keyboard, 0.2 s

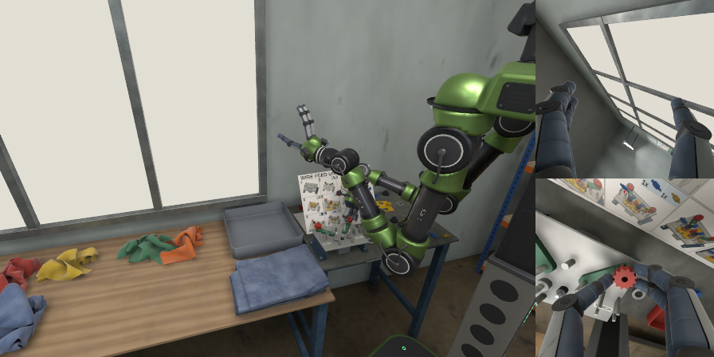R 390 815 1165, 0 100 2, 67 -2 74, 27, tips 0 -24 145, 12 20 147, -12 20 146. L 81 293 999, -58 -62 53, -46 79 41, 126, tips 0 75 145, 12 -74 147, -12 -74 147. Base. Camera 924, 0 45 89, 100 1 0

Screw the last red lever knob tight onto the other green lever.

R> f1 q1 x5 index 0 0 -1 middle 0 1 -1
